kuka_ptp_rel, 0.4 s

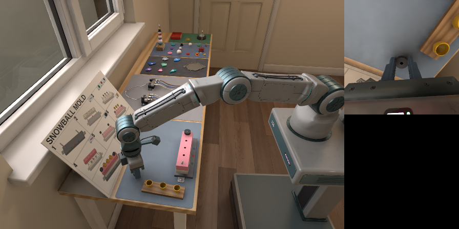R joints -14 70 6 43 -6 68 -7, 739 200 20, 0 0 -100, -43 90 0, 25. Torso joints 474. Base. Camera 556 713 740, 6 -76 -64, -100 -6 -3

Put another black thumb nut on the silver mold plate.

PTP_REL {A1 1.92, A2 -4.53, A3 5.30, A4 2.75, A5 -4.84, A6 2.41, A7 -28.31}
GRIP(13.0)
